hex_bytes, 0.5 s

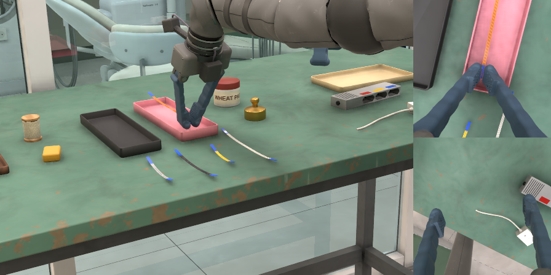R 218 284 1288, 0 100 0, 34 0 94, 124. L -48 395 1241, -21 92 32, 84 0 54, 4. Camera 429, -1 33 94, 100 4 0

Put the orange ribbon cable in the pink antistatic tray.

8008008008008008000007EF8018378108007F5E5F
